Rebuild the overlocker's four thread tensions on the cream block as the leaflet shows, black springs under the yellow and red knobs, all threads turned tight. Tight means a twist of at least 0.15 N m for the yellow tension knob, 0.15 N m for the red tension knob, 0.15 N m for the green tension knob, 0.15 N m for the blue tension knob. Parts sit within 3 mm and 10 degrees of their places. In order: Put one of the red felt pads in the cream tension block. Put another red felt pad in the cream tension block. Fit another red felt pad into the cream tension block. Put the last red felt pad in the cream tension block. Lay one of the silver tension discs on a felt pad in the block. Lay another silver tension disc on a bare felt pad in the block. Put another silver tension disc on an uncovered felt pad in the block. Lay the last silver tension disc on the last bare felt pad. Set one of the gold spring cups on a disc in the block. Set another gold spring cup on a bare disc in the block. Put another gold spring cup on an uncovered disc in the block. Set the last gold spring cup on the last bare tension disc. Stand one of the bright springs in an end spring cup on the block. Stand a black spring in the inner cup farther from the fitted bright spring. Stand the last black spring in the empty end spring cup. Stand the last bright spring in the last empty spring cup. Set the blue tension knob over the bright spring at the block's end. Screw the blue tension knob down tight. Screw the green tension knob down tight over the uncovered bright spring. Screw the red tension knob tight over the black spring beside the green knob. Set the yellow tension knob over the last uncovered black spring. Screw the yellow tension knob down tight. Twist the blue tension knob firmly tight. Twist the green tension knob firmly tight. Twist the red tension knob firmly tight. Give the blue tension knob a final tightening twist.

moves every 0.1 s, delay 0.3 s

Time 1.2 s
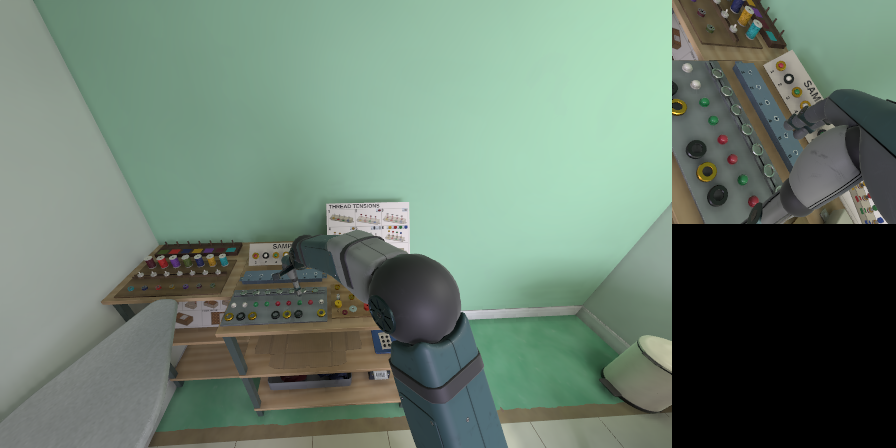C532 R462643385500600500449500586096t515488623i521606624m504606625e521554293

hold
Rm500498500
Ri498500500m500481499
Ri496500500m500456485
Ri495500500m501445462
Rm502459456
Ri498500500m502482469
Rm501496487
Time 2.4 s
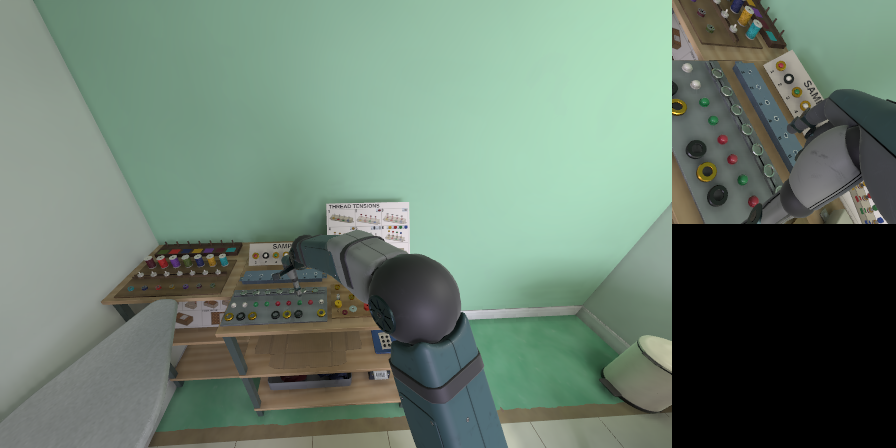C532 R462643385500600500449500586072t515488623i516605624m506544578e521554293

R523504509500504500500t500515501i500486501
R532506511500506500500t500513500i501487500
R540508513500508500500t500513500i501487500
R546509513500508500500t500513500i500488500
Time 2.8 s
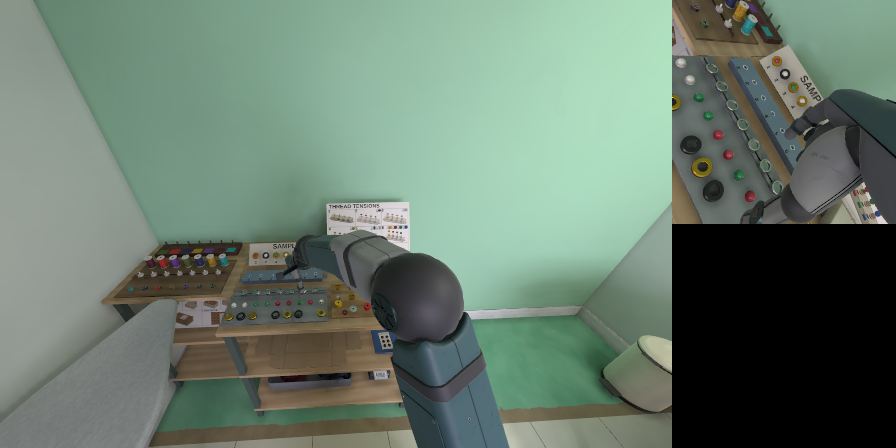C532 R467644387499600500452500588052t515501624i515593625m506544574e523553293

R549509513500509500500t500502500i500498500
R550509511500509500500t500510499i500489499m500500499
R551510509500509499500t500502500i500496500m500500501
R552509508500509500500t500503500m500500501
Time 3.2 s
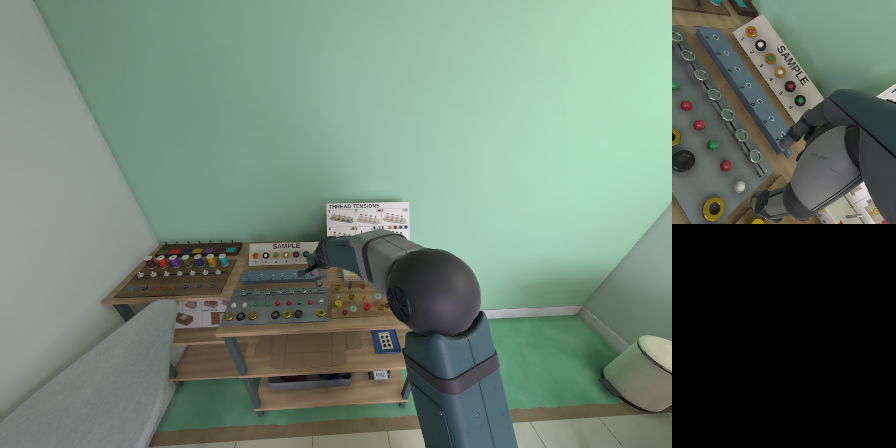C532 R486647392499600500464500593031t515515624i515579625m506544574e529553295

R552509506500510500500t500505500i500495500m500499500
R552509504500509500500t501518496i502482496m500500497
R552510502500509499500t500505499i500495499m500500499
R552510500500509499500t500495501i499507501m500501501
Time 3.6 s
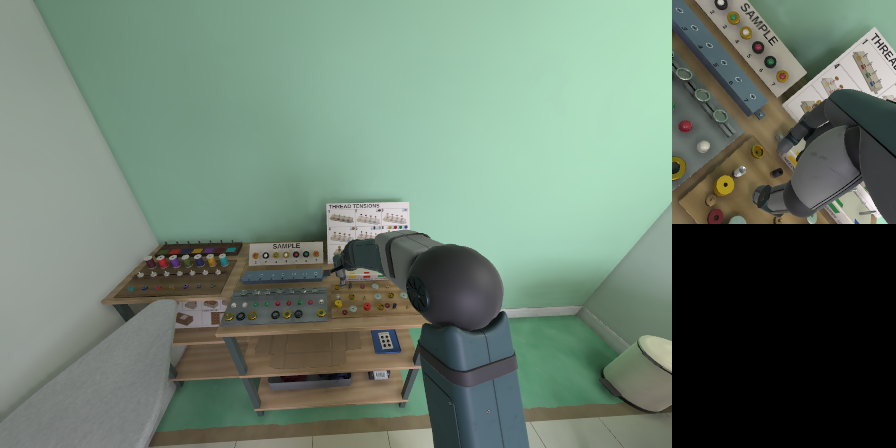C532 R507652396499600500478500598024t515519624i515573625m506543574e535552296

R552511498500510500500m500500502
R551513496500510500500
R545518495500508499500
R535523495500506499500
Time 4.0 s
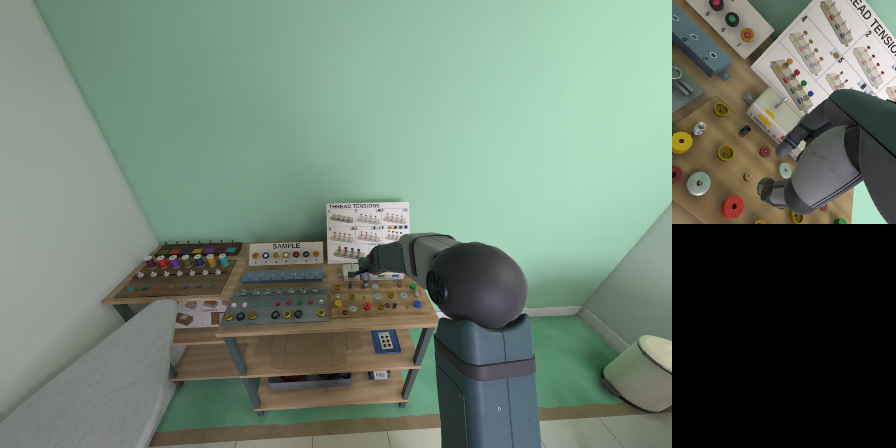C532 R526656396500600500490500600019t515523624i515570625m506544574e540552296

R522524497500504500500
R511521499
R504514499
hold
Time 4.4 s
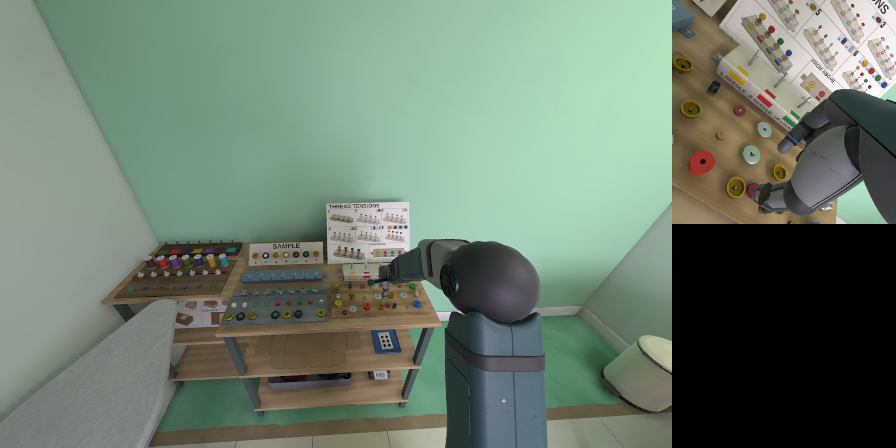C532 R544665394499600500502500600024t515519625i515574625m506543574e546554300

hold
R501499500500500500500
hold
hold
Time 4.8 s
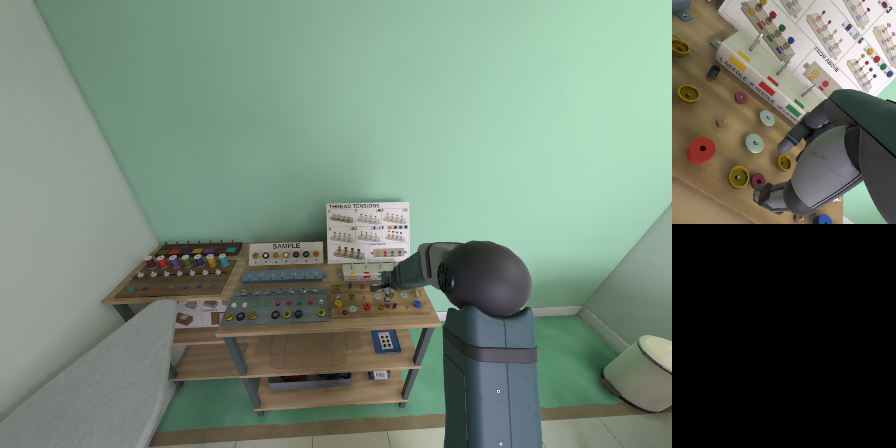C532 R545669394500600500503500600024t515519625i515574625m506543574e546555302

hold
R500500501
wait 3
Rt500499500i500502500
Rt500492501i500510501
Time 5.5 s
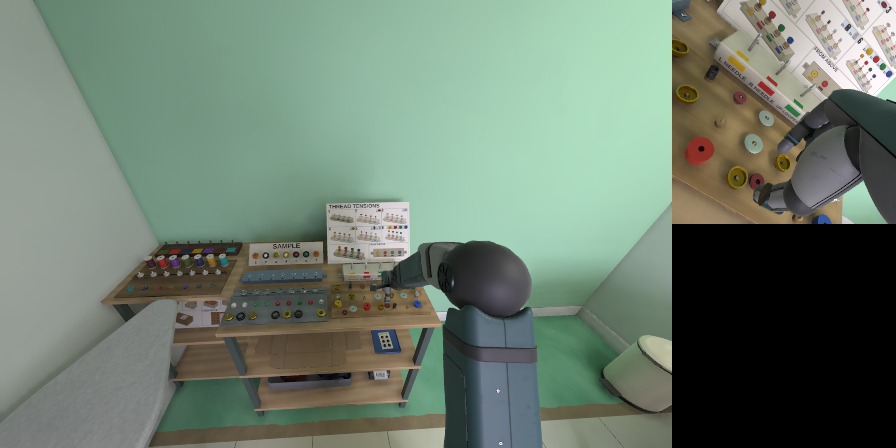C532 R545669394500600500503500600024t515519625i515574625m506543574e546555302

Rt500480501i500519501
Rt500473499i500526498
Rt500477497i500521497
hold
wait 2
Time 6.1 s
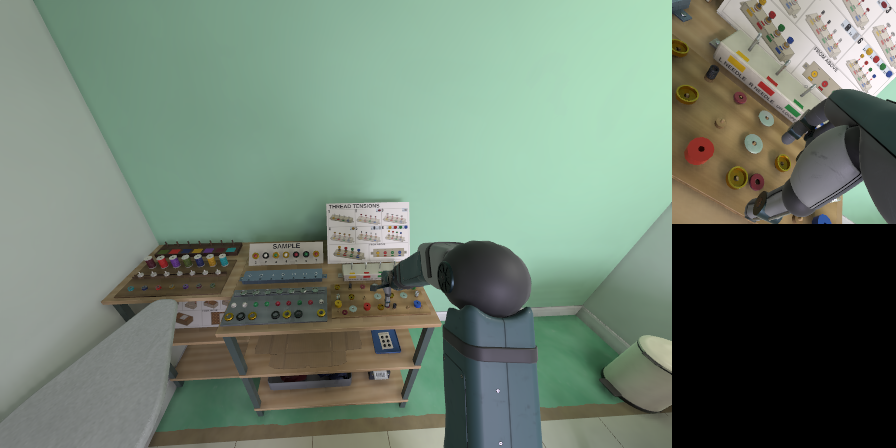C532 R545669394500600500503500600059t515497625i515598625m506543574e546555302

Rt500499500
hold
hold
hold
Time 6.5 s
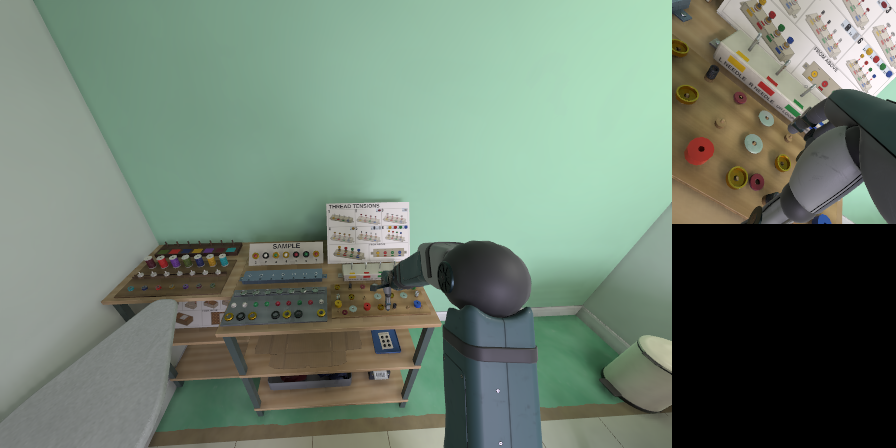C532 R545669394500600500503500600071t515488623i515606624m506543574e546555302

R501501500500499499500t500501500i500497501
R503505502500497497500t500512501i500483500
R505511505501495495500i500484499
R508517507501494494500t500513499i500487494
R510520508500494495500t500511494i501487483
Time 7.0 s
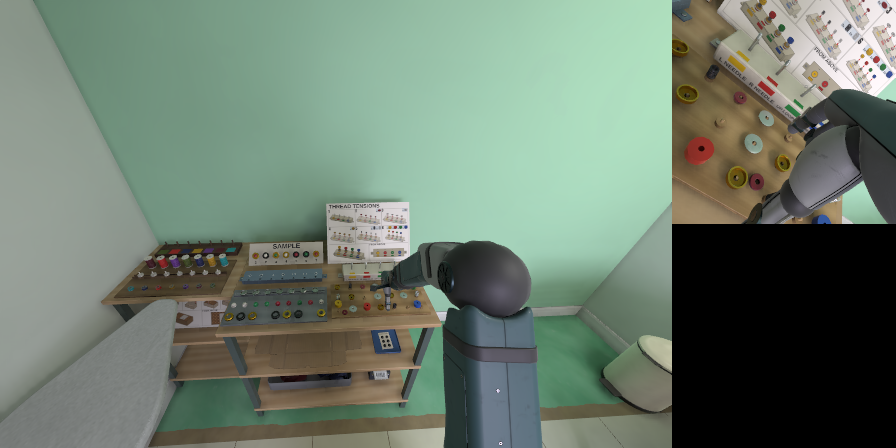C532 R545669394501600500501500600070t515489623i515603624m506543574e547556303

R509518508500497497500t500513486i501489485
R506513506t500511484i501490490
R503507502t501511488i501490497
Rt502512495i501495500
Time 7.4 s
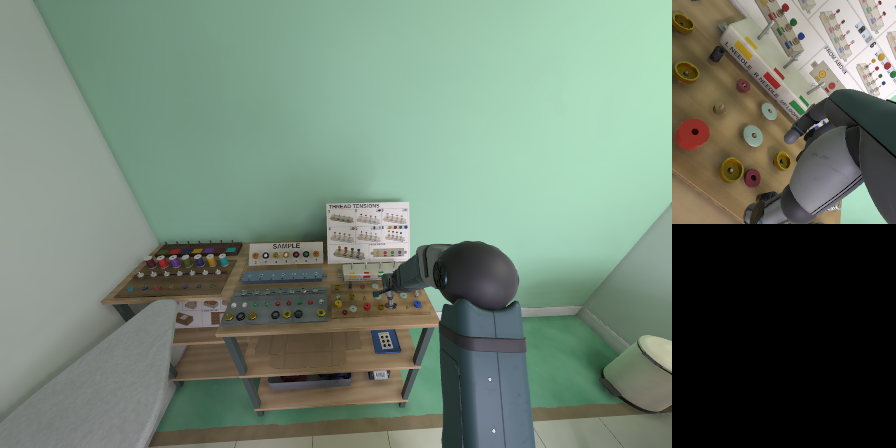C532 R549677398509600501493500600040t515507621i515580613m506543574e548561309

Rt501510498i500495500
Rt500503499i501495499m500500499
R501499500500500500500i500498500m500501500
Rt500499500m500501500
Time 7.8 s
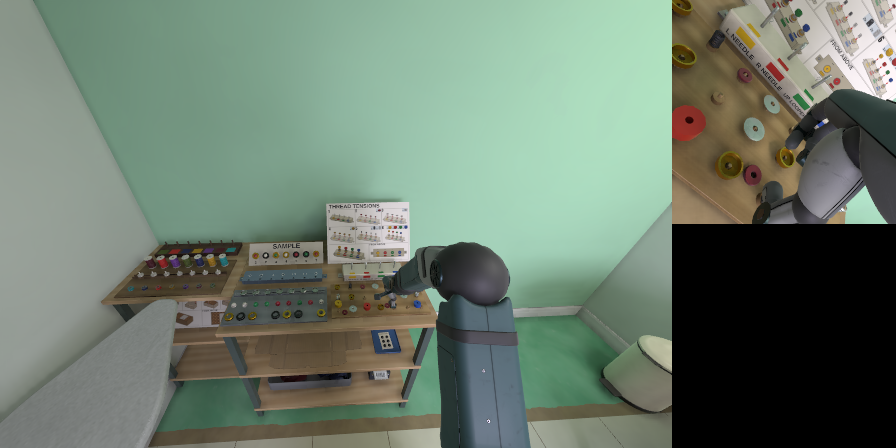C532 R550680399509600501493500600021t517521607i517570608m506543574e548562310

R500500500t500501500i500498500m500500501
Rt501508498i502491497m500500497
Rt500502499i500498499m500499500
Rt500501501i499503501
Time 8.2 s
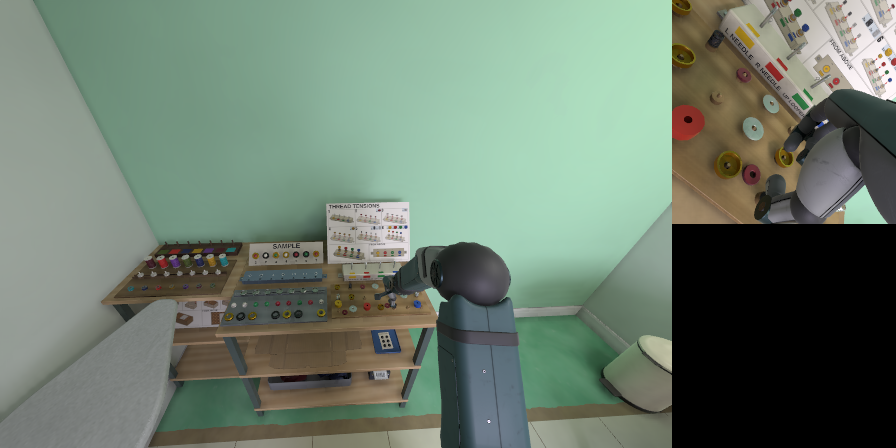C532 R550679399509600501493500600018t517523606i517568608m506544574e548562310

Ri499506502m500500502
Rt500499501
hold
R500501500
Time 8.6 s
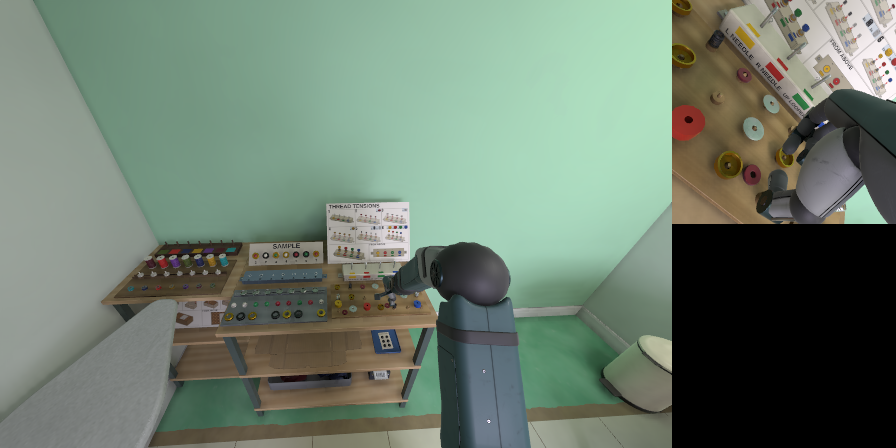C532 R550679399509600501493500600013t517526606i517566607m506543574e548562310

R501508501
R502516502
R502522502
R501524501
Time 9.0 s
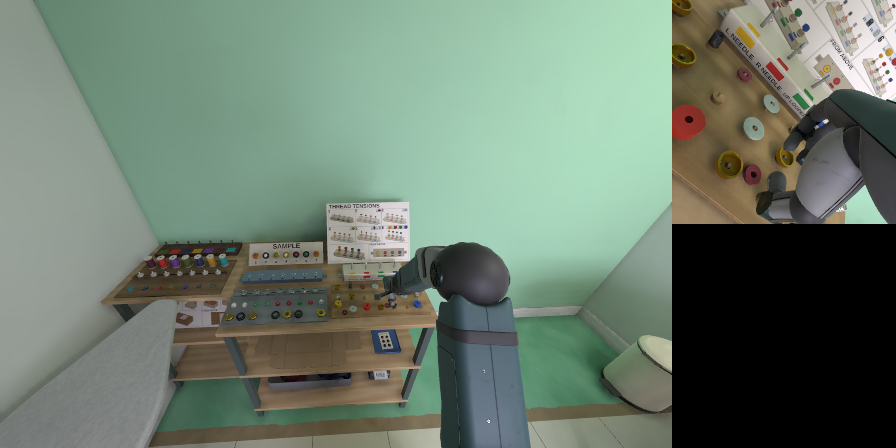C532 R550681399509600501493500600015t517526607i517568608m506544575e548563311

R500520500
R500514500
R500507500
hold
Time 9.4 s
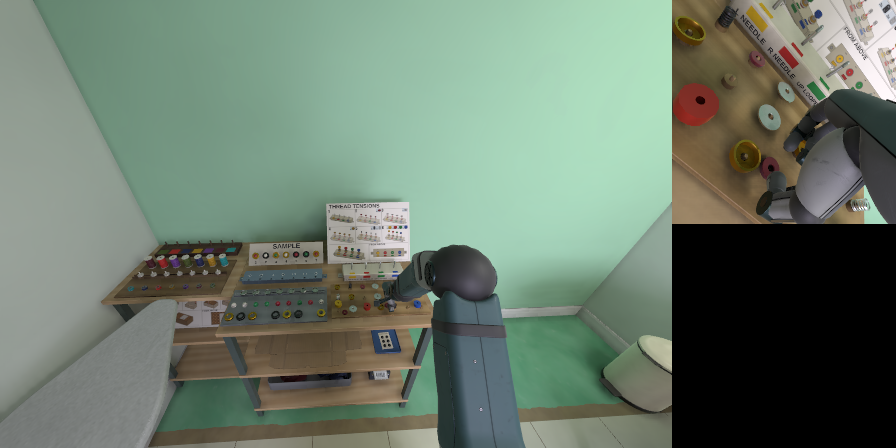C532 R551689399509600501493500600015t517526607i517568608m506544575e549567315

R500501499
hold
Rt501505500i500495500
R501500500500500500500
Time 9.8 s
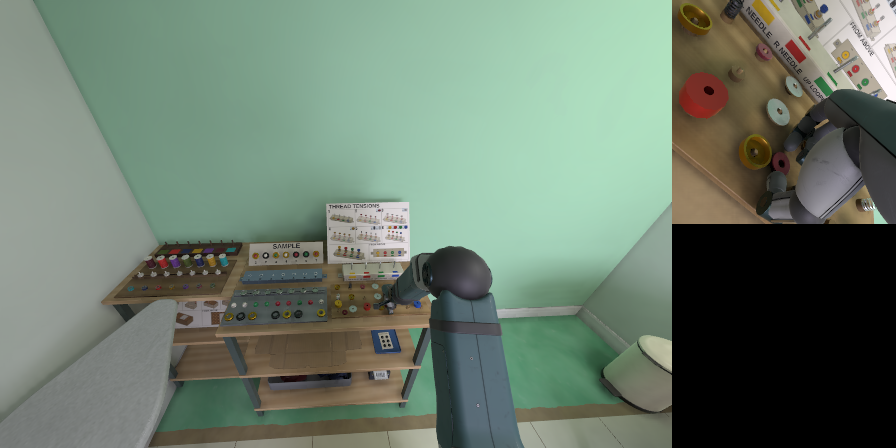C532 R551692399509600501493499600015t517526607i517568608m506544575e549569317

R501499500
Ri500495500
R500499500i501495500
Rt499498499i500499499
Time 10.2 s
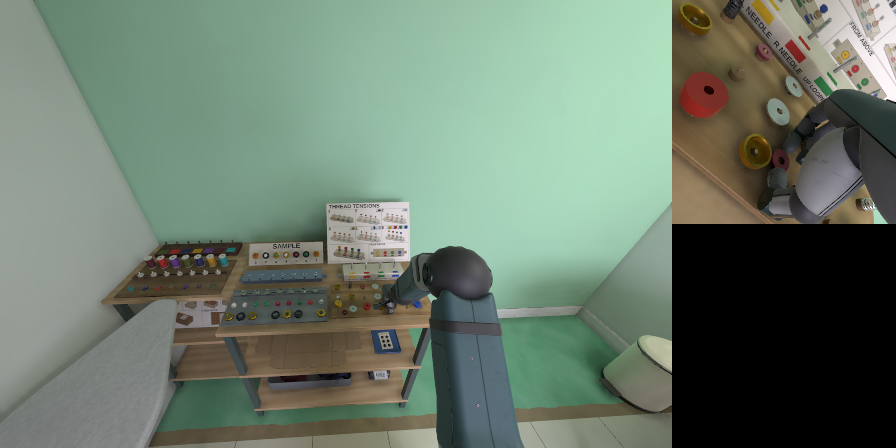C532 R551692399509600501494499600009t518530607i518564608m506544575e549569317

Rt500500498i500499498m500500498
Ri500499499m500500497
Rt500503499i500497499m500500497
Rt500502500i500497500m500500497
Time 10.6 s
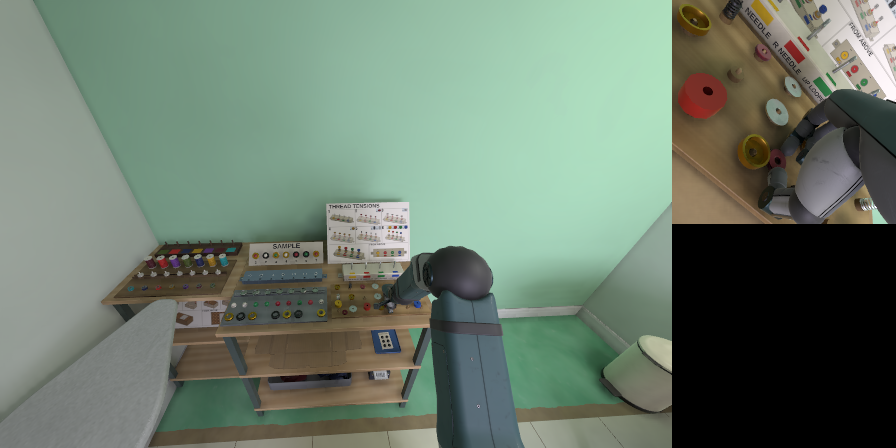C532 R551692399509600501493499600008t517529606i518562607m506544574e549569317

Rm500500497
Rt500502500m500500497
Ri500498500m500500497
Rt500504501i500497501m500500505
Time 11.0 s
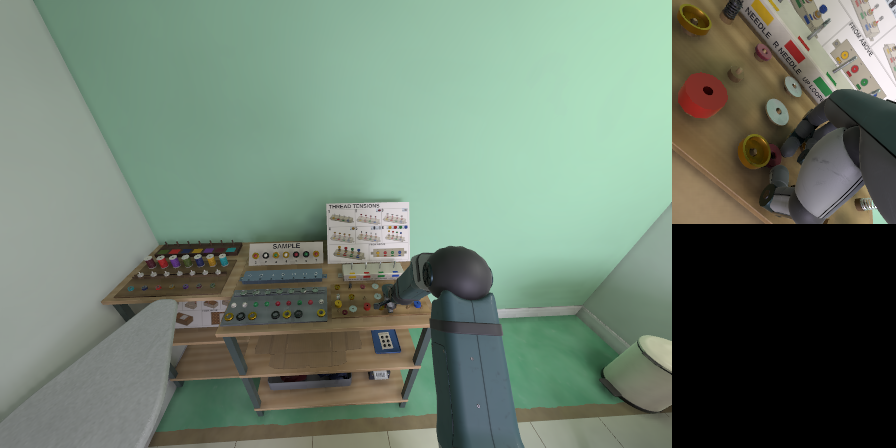C532 R551692399509600501493499600005t517532605i518559607m506544570e549569317

Rt500504501i500496501
Rt500504501i500496501
Rt500503500i500495500
Rt500503500
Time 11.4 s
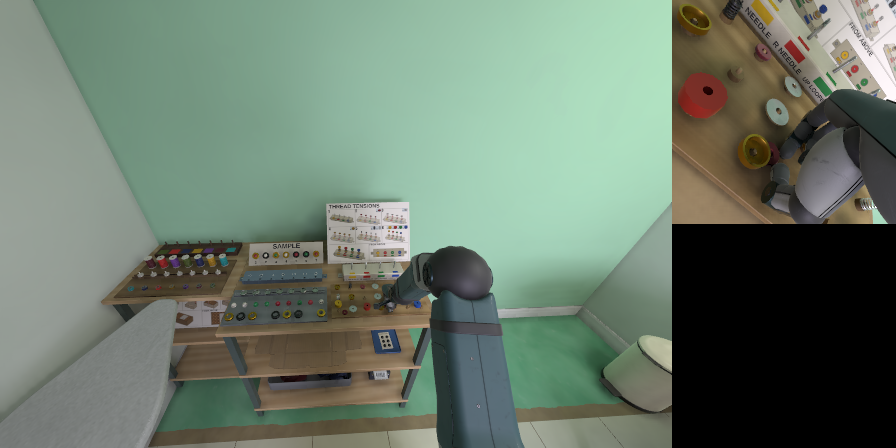C532 R551692399509600501493499600000t517535606i519556608m507543572e549569317

R500498500t500492500i499512500
R500492498t499488500i498516499
R500486497t500489500
R499479496i499506500
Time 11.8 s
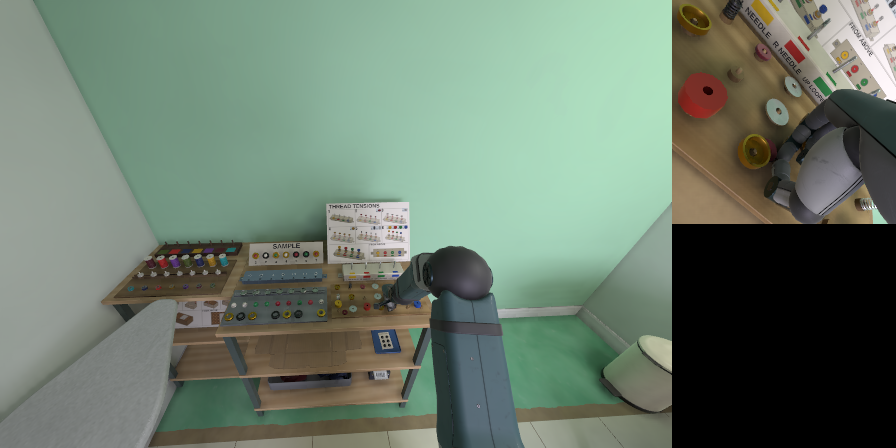C532 R551691399509600501493499600000t518537606i519555608m507544574e549569317

R499476496t500498500
R500480496
R500487497
R500493499
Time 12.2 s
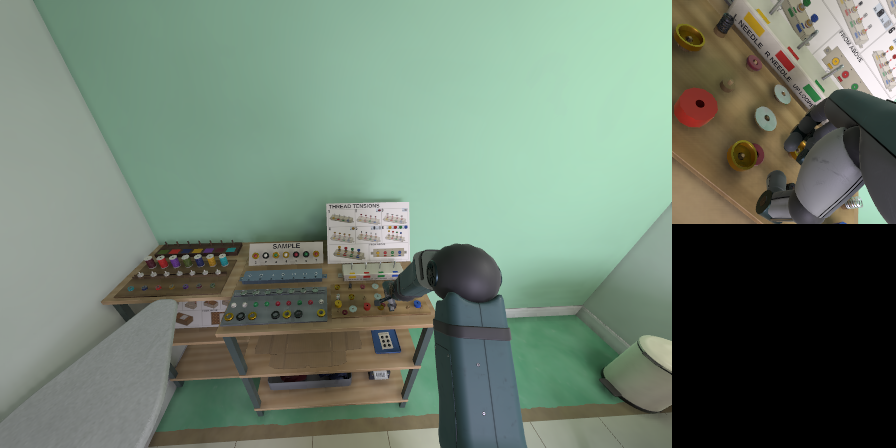C532 R551683398509600501493499600015t517526606i517568608m506544574e548563312

hold
hold
hold
hold
